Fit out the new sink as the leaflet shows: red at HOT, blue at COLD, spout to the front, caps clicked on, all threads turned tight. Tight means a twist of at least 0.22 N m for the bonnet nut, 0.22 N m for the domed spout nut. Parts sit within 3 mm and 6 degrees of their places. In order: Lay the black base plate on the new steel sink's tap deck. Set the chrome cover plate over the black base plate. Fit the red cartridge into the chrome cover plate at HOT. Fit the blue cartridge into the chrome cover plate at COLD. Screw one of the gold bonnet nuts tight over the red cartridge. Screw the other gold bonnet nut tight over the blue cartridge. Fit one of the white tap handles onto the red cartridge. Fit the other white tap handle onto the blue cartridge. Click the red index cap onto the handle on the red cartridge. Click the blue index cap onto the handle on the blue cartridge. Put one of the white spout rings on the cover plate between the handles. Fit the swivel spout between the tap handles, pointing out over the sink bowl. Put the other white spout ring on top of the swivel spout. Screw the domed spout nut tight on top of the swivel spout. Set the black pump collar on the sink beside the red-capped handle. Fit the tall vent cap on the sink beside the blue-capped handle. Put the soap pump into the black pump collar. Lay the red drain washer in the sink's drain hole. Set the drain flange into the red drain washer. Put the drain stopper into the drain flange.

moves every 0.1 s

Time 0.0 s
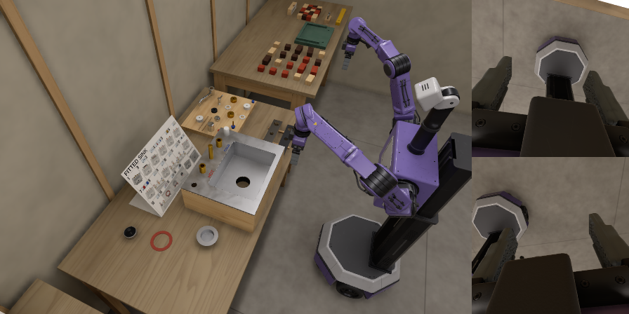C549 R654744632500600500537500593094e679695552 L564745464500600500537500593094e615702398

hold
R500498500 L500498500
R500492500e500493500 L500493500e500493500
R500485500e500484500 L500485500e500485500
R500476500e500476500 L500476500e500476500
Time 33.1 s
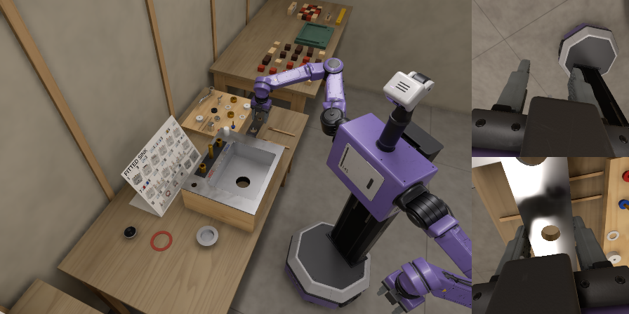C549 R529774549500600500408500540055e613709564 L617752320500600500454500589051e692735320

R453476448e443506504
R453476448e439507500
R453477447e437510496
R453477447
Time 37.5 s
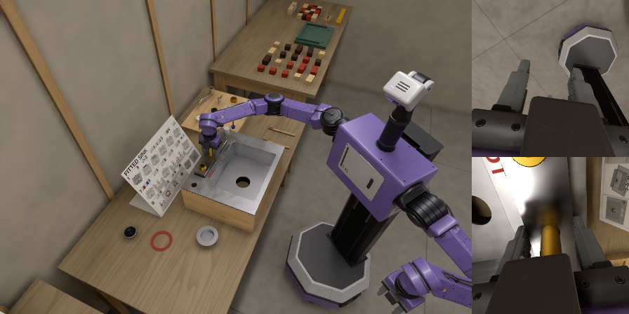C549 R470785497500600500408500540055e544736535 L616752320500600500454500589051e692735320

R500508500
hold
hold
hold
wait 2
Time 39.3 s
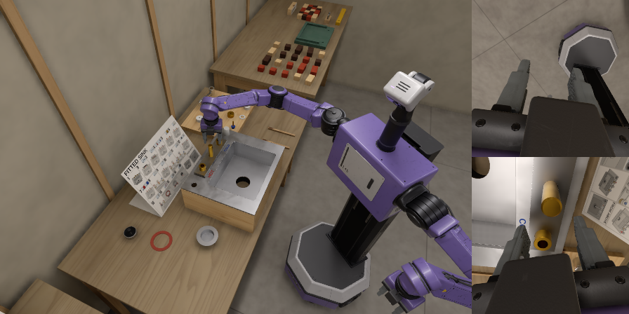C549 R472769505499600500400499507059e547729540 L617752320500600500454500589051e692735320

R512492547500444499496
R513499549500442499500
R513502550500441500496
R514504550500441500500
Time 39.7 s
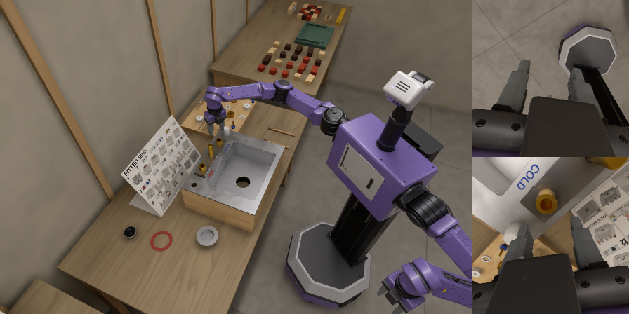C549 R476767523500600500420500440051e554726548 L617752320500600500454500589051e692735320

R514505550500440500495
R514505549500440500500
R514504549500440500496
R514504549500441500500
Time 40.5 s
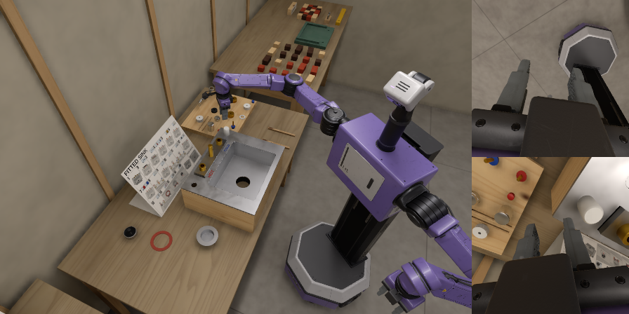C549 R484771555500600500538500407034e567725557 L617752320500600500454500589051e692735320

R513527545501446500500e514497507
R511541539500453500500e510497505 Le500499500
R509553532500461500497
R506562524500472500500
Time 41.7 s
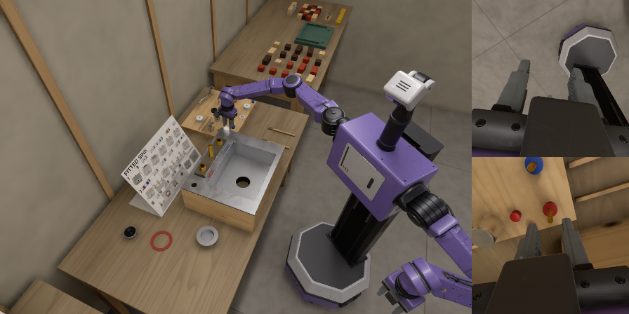C549 R488805570500600500586500449031e568726558 L617752320500600500454500589051e692735320

hold
R500509500
R500519500
R500529500
R500532501
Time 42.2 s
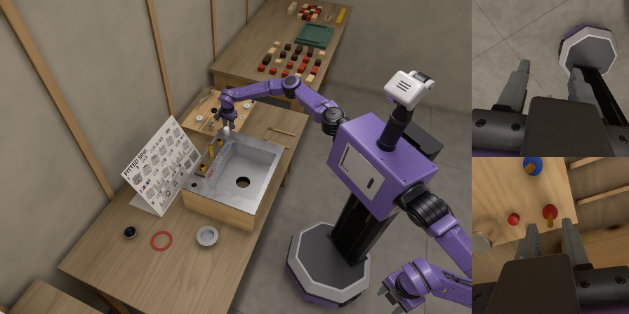C549 R488809570500600500586500449031e567727557 L617752320500600500454500589051e692735320

R500531501
R500527501
R500518500
hold
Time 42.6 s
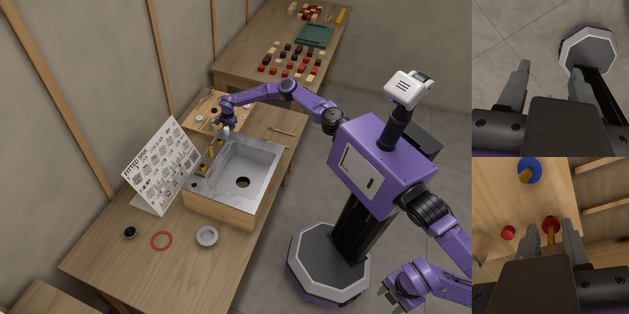C549 R488818570500600500586500449031e563729555 L617752320500600500454500589051e692735320

R500503500
hold
hold
R500500500500500500470
hold
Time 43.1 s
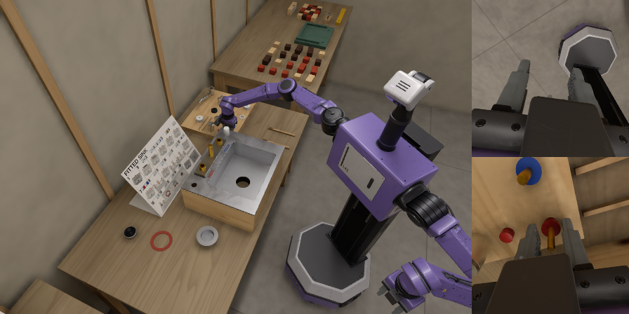C549 R488819570500600500586500449026e563729555 L617752320500600500454500589051e692735320

hold
hold
R500498500
R500489500
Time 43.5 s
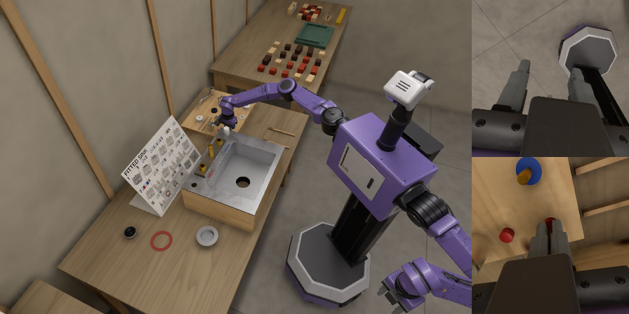C549 R488819570500600500586500449007e563730555 L617752320500600500454500589051e692735320

R500477500
R500464499
R500454498500499500500
R499444495500498500500
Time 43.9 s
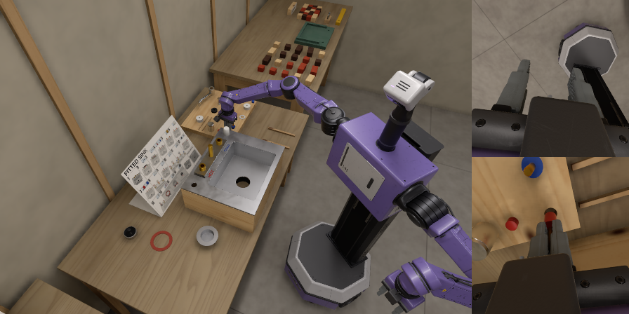C549 R488810570500600500586500449007e567727557 L617752320500600500454500589051e692735320

R497437491500496499500
R495432486500494499500
R494432480500492499500
R492434473500489500500
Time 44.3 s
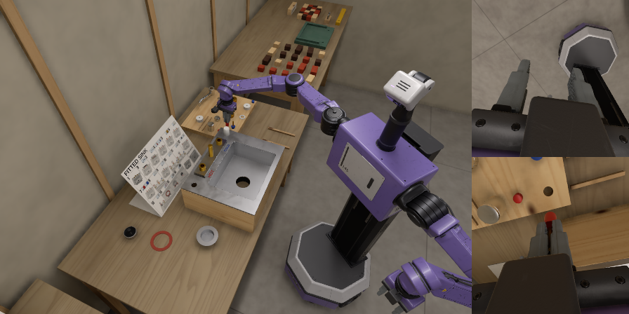C549 R487792567500600500588500453007e570725559 L617752320500600500454500589051e692735320

R490437466500487500500
R488442459500484499500
R485446453500481499500
R484453447500478499500
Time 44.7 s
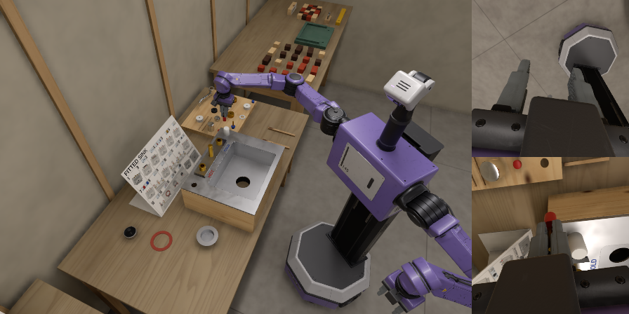C549 R484770555500600500595500469007e567724558 L617752320500600500454500589051e692735320

R482458443500476499500e471501483
R482465440500476500500e469503479 Le499501500
R481470439500475500500
R482477439500475500500
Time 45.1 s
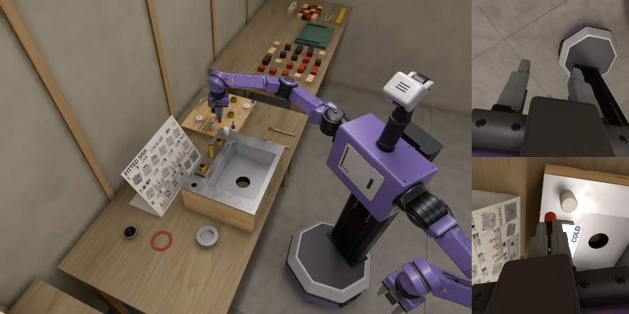C549 R478758536500600501600500495007e558724551 L617752320500600500454500589051e691735320

R482481439500475500500
R482484440500475500500
R481486440500475500500
R481488439500475500500
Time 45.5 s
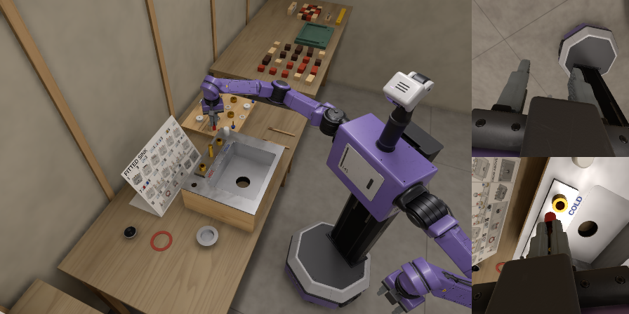C549 R473752517500600501597500523007e548723542 L617752320500600500454500589051e691735320

R481491439500476500500
R482495439500476500500e474495461
R482499440499475500500e474497458
R482505440499475500500e478502457
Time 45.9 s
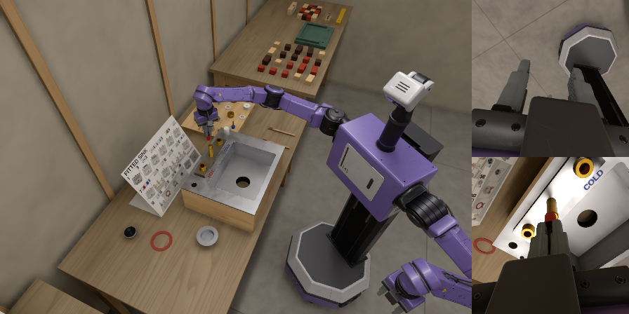C549 R467750497500600501588499548007e540721529 L617752320500600500454500589051e692735320

R482513442500476500500e480503456
R484524448500479501500
R487533457500482501500
R491538471500488501500
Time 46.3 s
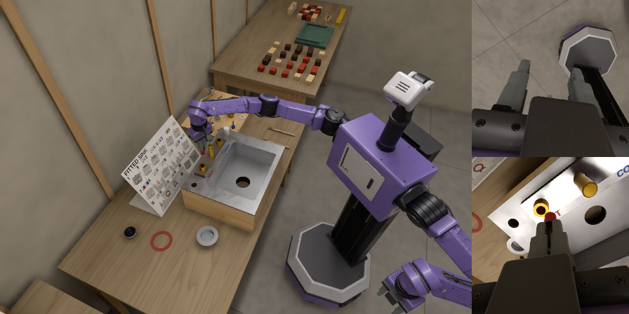C549 R462756480501600501573499568007e534723516 L617752320500600500454500589051e692735320

R495537484499493501500
R498527494
R500515498499499500500
hold
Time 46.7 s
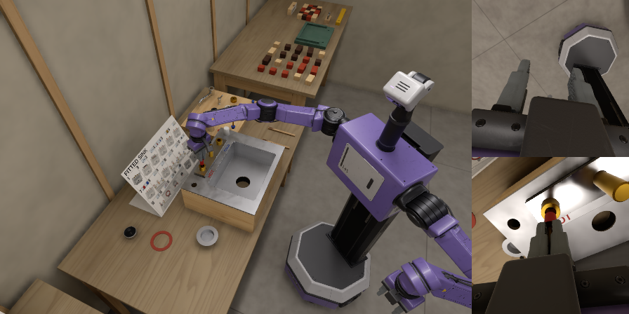C549 R461766476500600500569500573007e533727514 L616752320500600500454500589051e692735320

hold
hold
R500502500
R500505501
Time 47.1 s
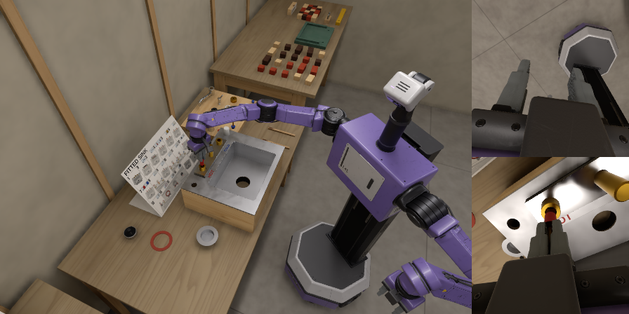C549 R461766476500600500569500573007e533727514 L617752320500600500454500589051e692735320

R500506501
R500506500
R500506500
R500506500
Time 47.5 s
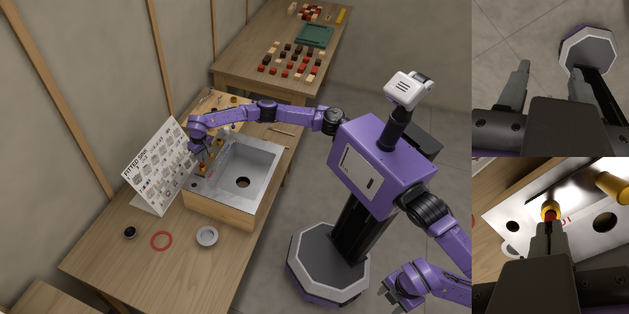C549 R461768476500600500569500573007e533728514 L617752320500600500454500589051e692735320

R500507500
R500509500
R500516500
R500524500
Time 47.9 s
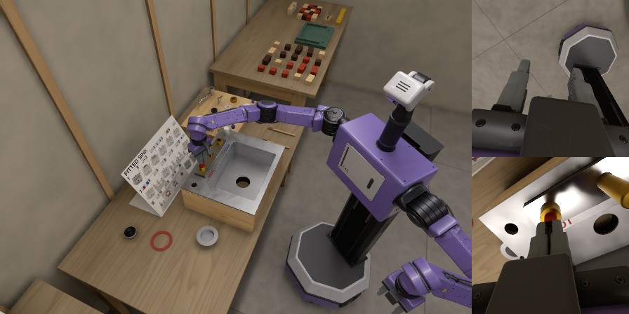C549 R461771476500600500569500573007e534730515 L617752320500600500454500589051e692735320

R500523500
R500516500
R500508500
hold
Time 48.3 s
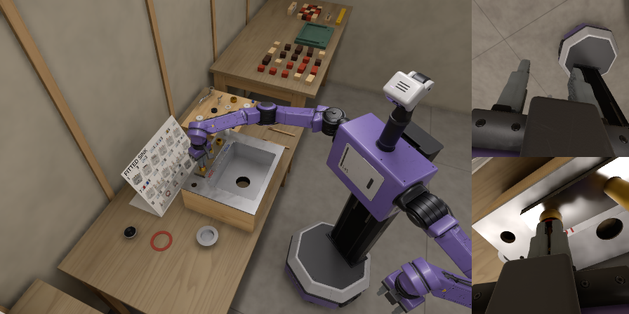C549 R461777476500600500569500573007e534732515 L617752320500600500454500589051e692735320

hold
hold
hold
R500501500500500500515
hold
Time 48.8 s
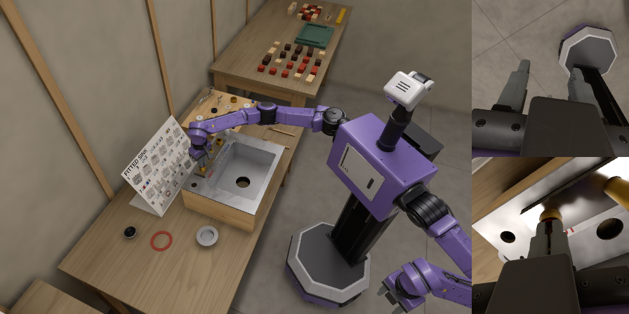C549 R461777476500600500569500573007e534732515 L617752320500600500454500589051e692735320

R500501500
hold
R500492501
R501478502
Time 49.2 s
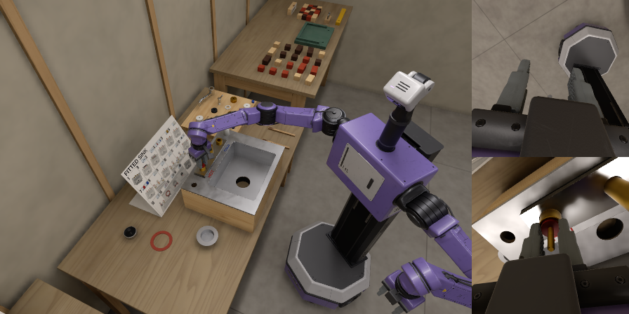C549 R461776476500600500569500573022e534732515 L617752320500600500454500589051e692735320

R502462507500501500500
R505451514500503500500e503481508
R509451525501505500500
R512458537500507500500
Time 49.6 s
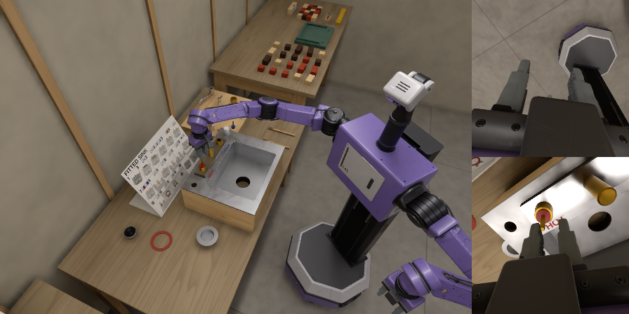C549 R462762481500600500571500571022e534727518 L617752320500600500454500589051e692735320

R516472548500509500503
R519486558500510500500
R521499563500511499500
R522508566500512499500
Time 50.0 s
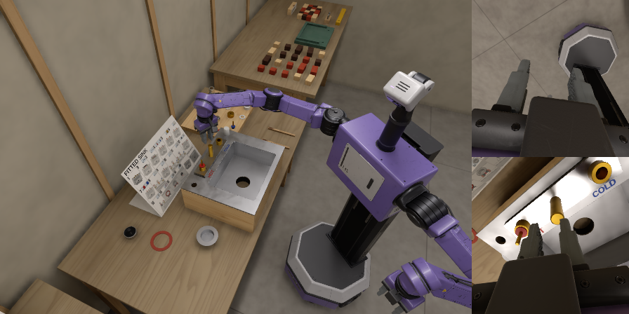C549 R468757499499600500578500562025e540725531 L617752320500600500454500589051e692735320

R522514566500512499500
R522516566500512500500
R522518566501512500500
R522518566500512499500
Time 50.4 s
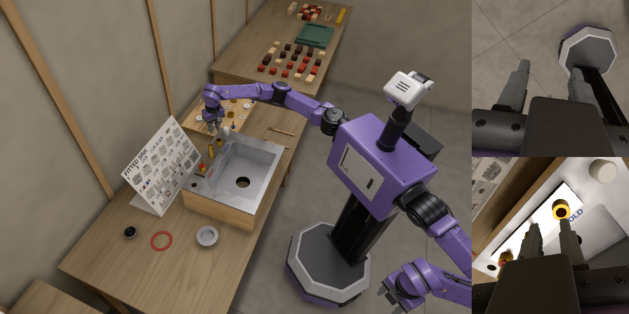C549 R473761517499600500585501553025e551726545 L617752320500600500454500589051e692735320

R522518565500512499503
R521518565500512500500
R521520565500512500500
R521521565500512500500
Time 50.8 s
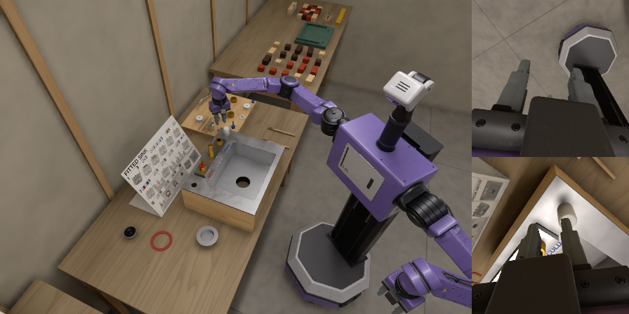C549 R480768538500600500591500541028e562725554 L617752320500600500454500589051e692735320

R522522564500512500500
R522524563500511500500
R521527562501511500500
R520530561501511500500
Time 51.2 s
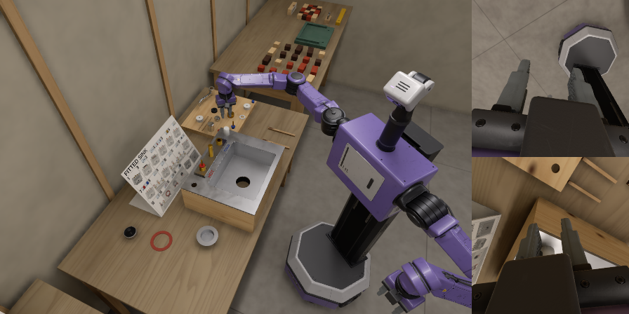C549 R487776561500600500596500528028e570724559 L617752320500600500454500589051e692735320

R519534559500511500500
R518538557500510500500
R517544552500509500503
R515550545501508500500
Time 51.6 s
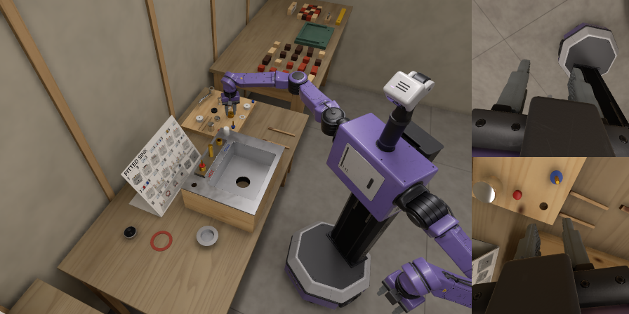C549 R493789579500600500599500517031e574724561 L617752320500600500454500589051e692735320

R511551534501506500500
R507546522501504501500
R504534512
R502520505500501501500
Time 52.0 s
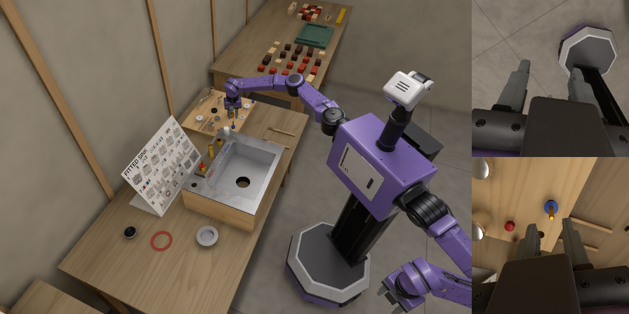C549 R495803586500600500599500512031e572726560 L616752320500600500454500589051e692735320

hold
hold
hold
hold
R500510500
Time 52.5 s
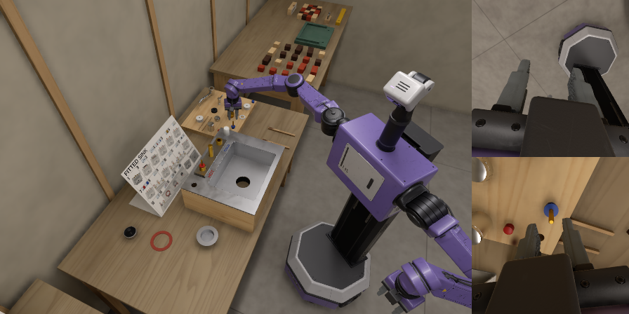C549 R495804587500600500599500512031e571726560 L617752320500600500454500589051e692735320

R500519499
R501529499
R500532500
R500531500
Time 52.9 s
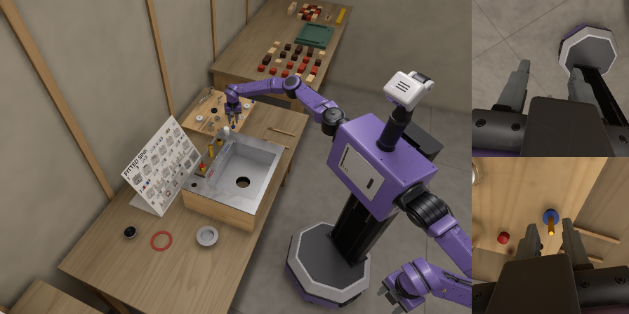C549 R495813586500600500599500512031e569728558 L617752320500600500454500589051e692735320

R500527500
R500518500
hold
R501503500
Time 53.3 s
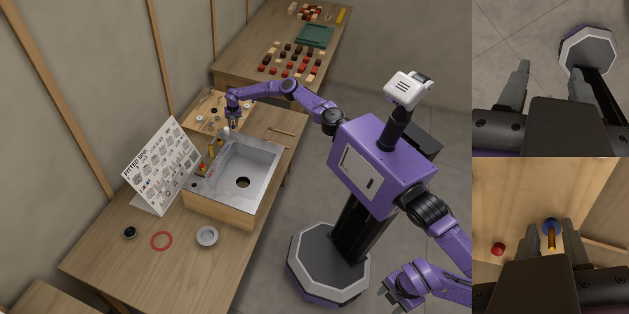C549 R495819586500600500599500512031e566730557 L617752320500600500454500589051e692735320

hold
hold
R500500500500500499469
hold
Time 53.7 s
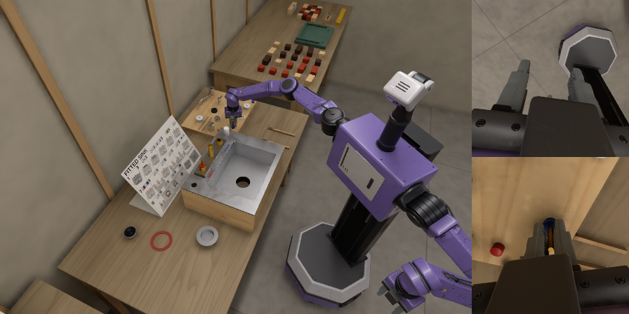C549 R495819586500600500599500512007e566730557 L617752320500600500454500589051e692735320

hold
hold
R500498500
R500489500
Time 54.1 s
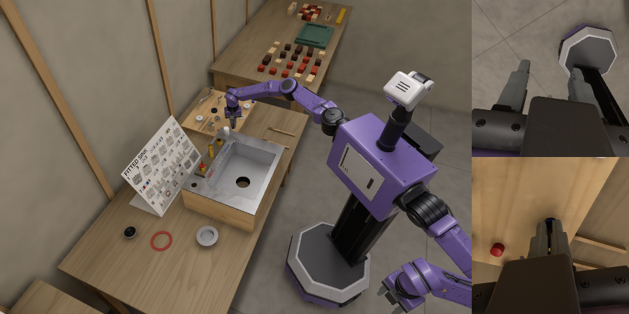C549 R495819586501600500599499512007e565730556 L617752320500600500454500589051e692735320

R500477500
R500462499
R500451497e518486510 Le500500499
R498441492500499500500
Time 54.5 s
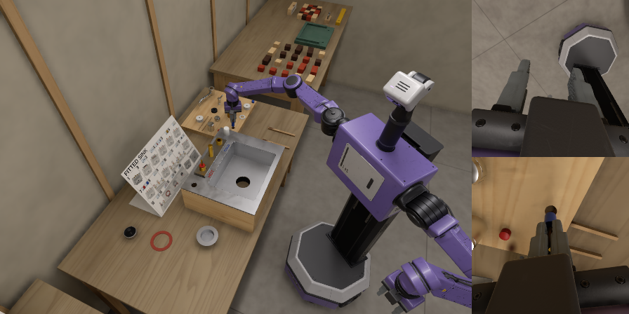C549 R495807586500600500599500512007e570727559 L617752320500600500454500589051e692735320

R497435487500497500500
R494432479500495500500
R492433472500494500500
R491437463500492499500
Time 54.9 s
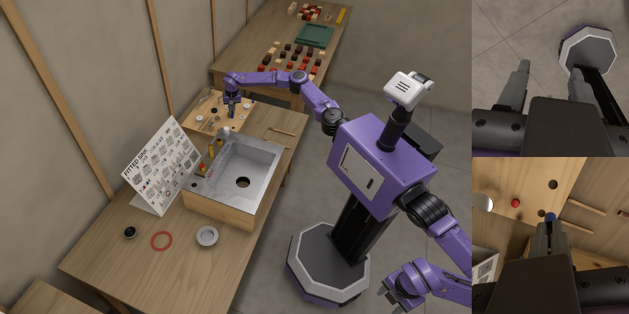C549 R493786579500600500599500517007e575723561 L617752320500600500454500589051e692735320

R489442455500491499500
R487448447500489499500
R485455442500487500500
R483461437500486500500
